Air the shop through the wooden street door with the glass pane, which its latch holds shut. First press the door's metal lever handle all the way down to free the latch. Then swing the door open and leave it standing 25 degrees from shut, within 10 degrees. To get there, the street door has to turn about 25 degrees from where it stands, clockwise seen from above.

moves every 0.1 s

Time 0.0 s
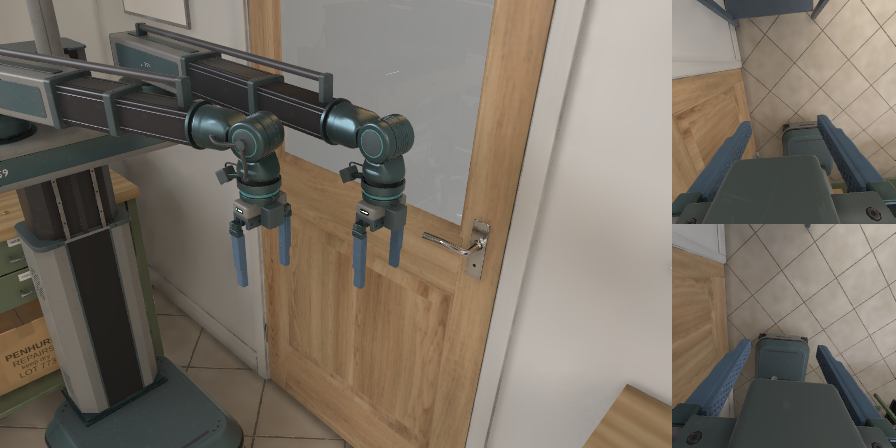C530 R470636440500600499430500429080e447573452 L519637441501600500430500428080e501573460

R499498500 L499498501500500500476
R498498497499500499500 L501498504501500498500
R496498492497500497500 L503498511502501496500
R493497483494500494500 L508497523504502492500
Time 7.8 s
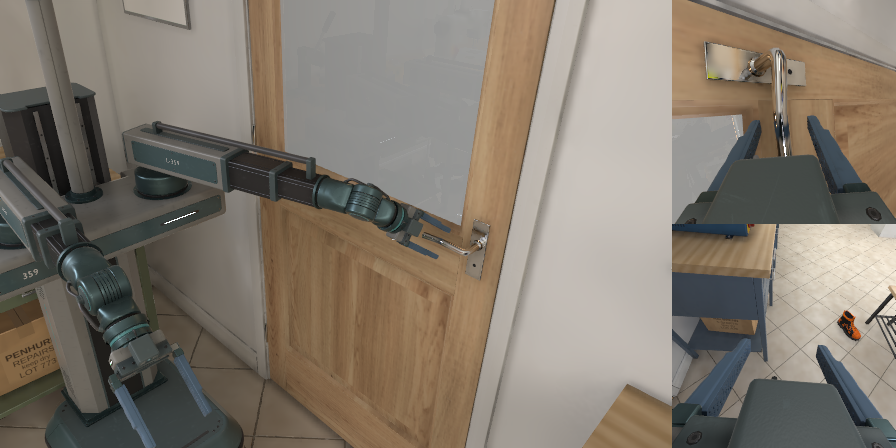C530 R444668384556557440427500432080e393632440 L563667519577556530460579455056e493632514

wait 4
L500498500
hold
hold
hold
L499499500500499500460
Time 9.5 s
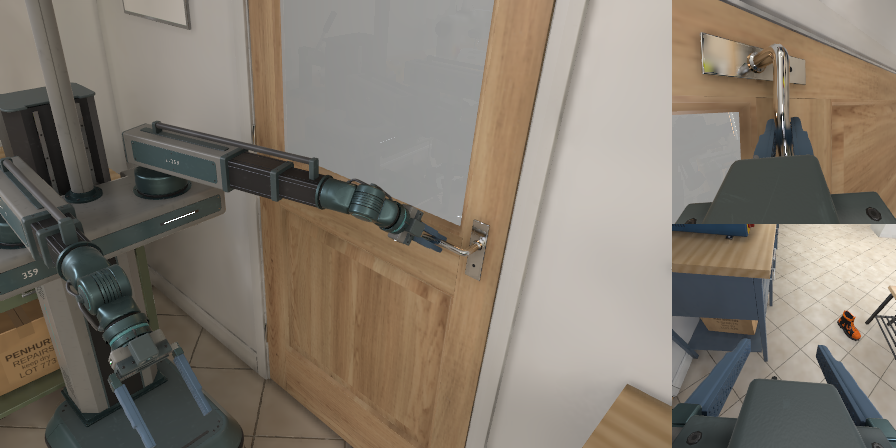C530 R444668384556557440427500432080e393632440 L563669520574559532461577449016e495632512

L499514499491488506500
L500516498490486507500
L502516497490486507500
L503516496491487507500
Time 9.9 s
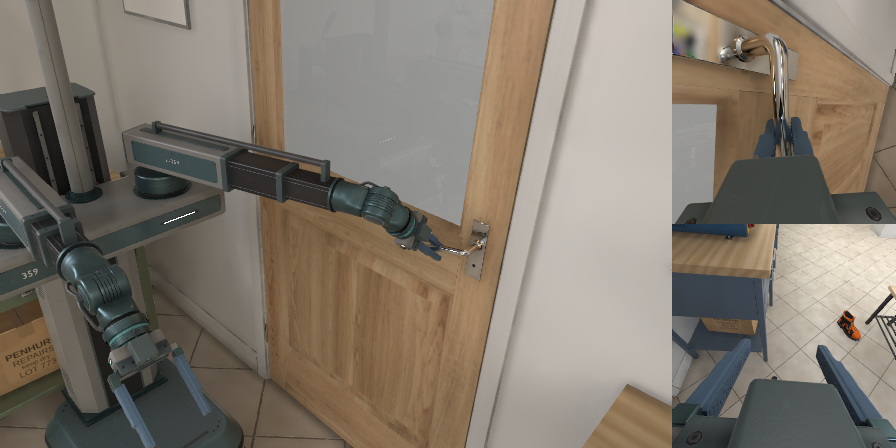C530 R444667384556557440427500432080e393632440 L563675519562569536466566433016e502632509

L504516495491487508500
L506515494491487508500
L507514493492488507500
L507510493494491505500
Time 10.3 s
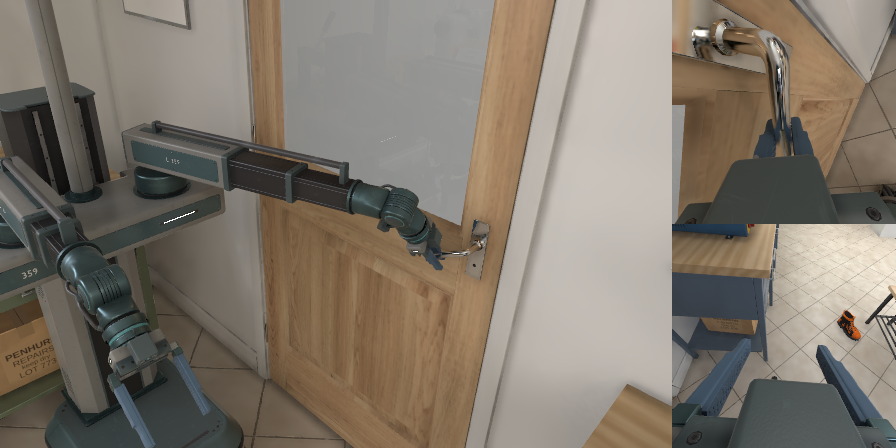C530 R444667384556557440427500432080e393632440 L564681518549578538472555422016e512632507

L506507494495494503500
hold
L504502496498498501500
L504501496
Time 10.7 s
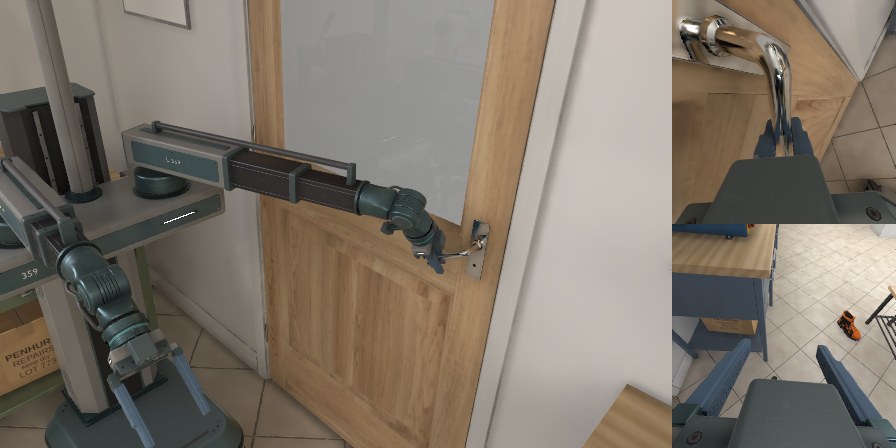C530 R444667384556557440427500432080e393632440 L565683518544582538475551418016e515632506

hold
hold
L505502495498498500500
L505503494497497501500
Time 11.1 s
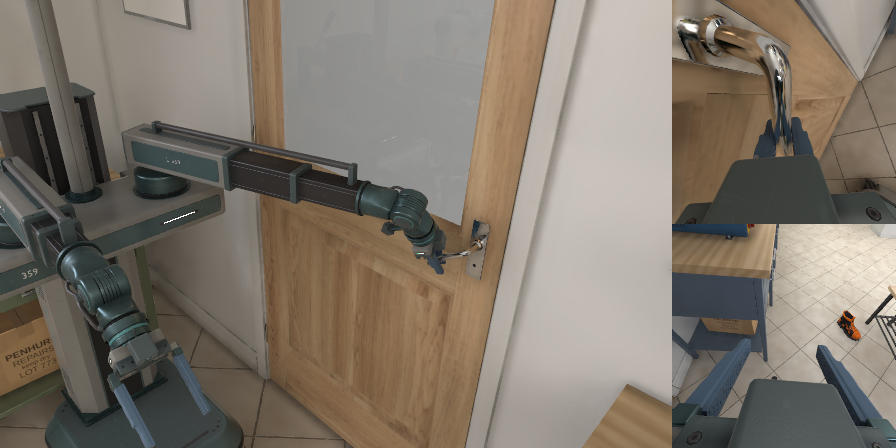C530 R444667384556557440427500432080e393632440 L565683518543582538476551417016e516632506

L506504494497496501500
L506504494496496502500
L506504493496496501500
L506503493496496501500
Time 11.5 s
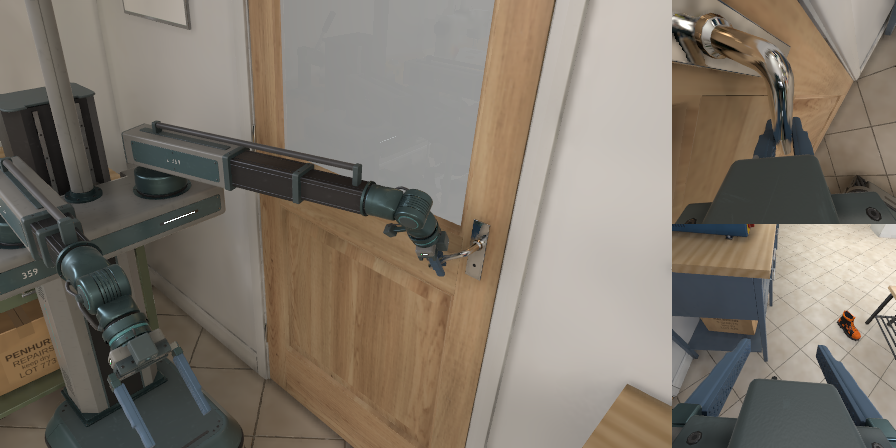C530 R444667384556557440427500432080e393632440 L565684517540584537479548415016e518632506

L506503493497496501500
L507504493496496502500
L507505492496496502500
L501500500500501500500
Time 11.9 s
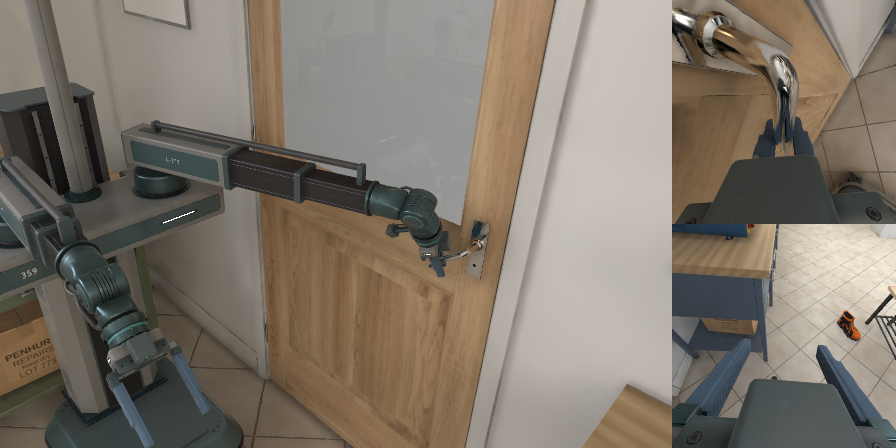C530 R444667384556557440427500432080e393632440 L565684517536585538482546413017e521632505

L501500500501502499500
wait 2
L502501498
hold
R500499500 L501501498
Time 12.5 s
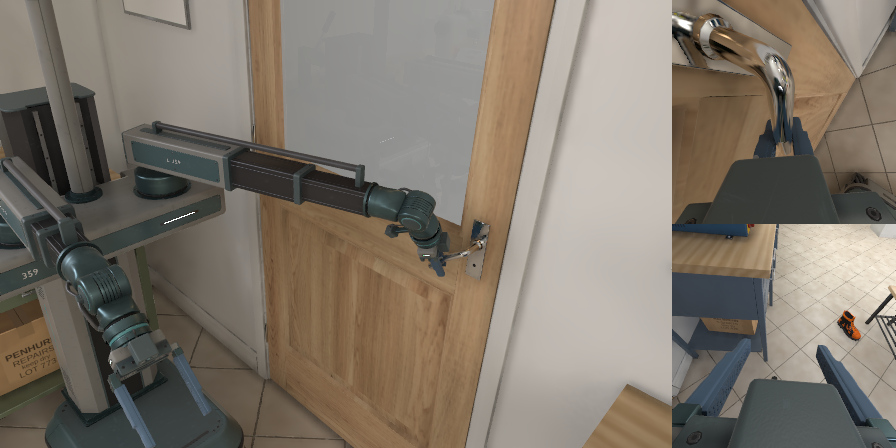C530 R444668384556557440427500432080e393632440 L565684517537584540480549415016e520632505

L498501495498500500500
L493500491498501499500
L485499485499504499500
L477497480500508498500
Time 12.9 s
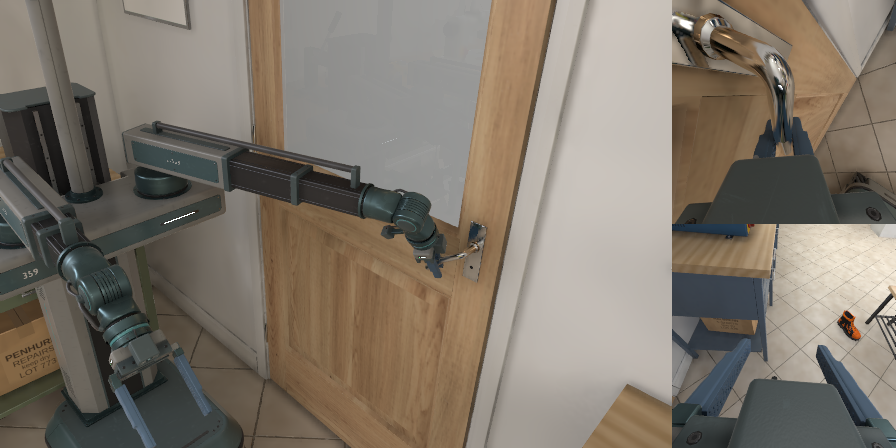C530 R444668384556557440427500432080e393632440 L563684515538584539479549416016e516632503

L466495473500512496500
L458493469501515495500
L454493468501516496500
L454492470501516495500
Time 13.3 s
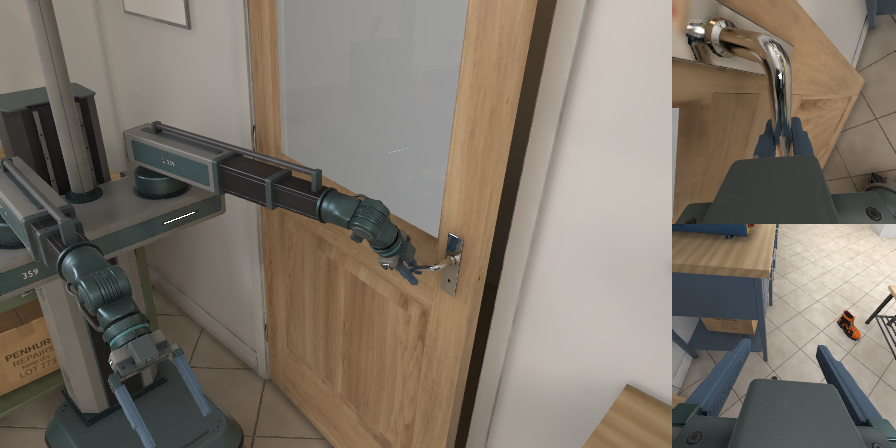C530 R444668384556557440427500432080e393632440 L548682504549580535466555423016e493632497

L455492473502516495500
L454491474502516495500
L453491476502516495500
L452491477502516495500
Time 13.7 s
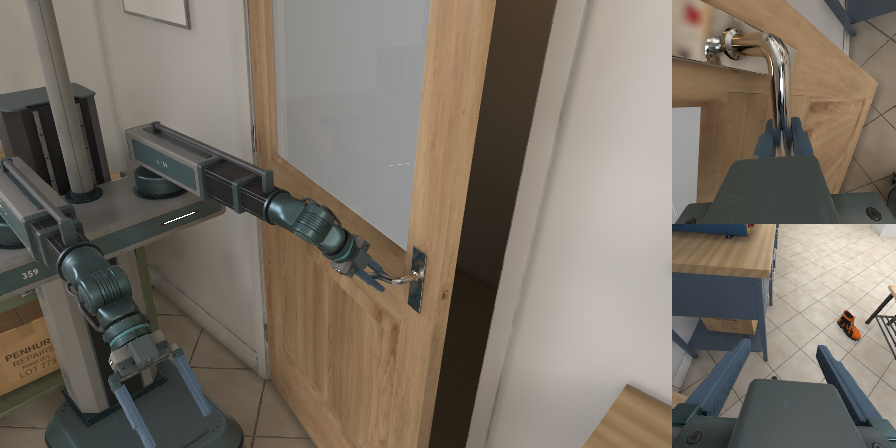C530 R444668384556557440427500432080e393632440 L529678493563574526453562437016e468632494

L454491480502516495500
L457490483501516495500
L462490487502515495500
L467490490502514495500
